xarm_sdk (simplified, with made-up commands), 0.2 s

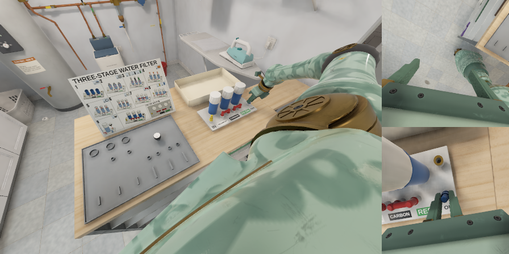R 289 -736 54, 28 -6 -96, -23 -97 -1, 16. L 318 466 334, 0 0 -100, 0 -100 0, 110. Base. Head -43 52. Camera 98 -52 575, 44 -42 -79, -69 -73 0
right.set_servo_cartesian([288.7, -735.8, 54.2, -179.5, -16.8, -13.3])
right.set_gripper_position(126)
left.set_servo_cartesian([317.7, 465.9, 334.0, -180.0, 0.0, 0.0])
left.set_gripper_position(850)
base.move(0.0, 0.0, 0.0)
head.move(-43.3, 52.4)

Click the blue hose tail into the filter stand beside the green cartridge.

right.set_servo_cartesian([288.1, -735.4, 53.3, -179.5, -16.9, -13.3])
right.set_gripper_position(3)
left.set_servo_cartesian([317.5, 466.0, 334.0, -180.0, 0.0, 0.0])
base.move(-0.1, 0.0, 0.0)
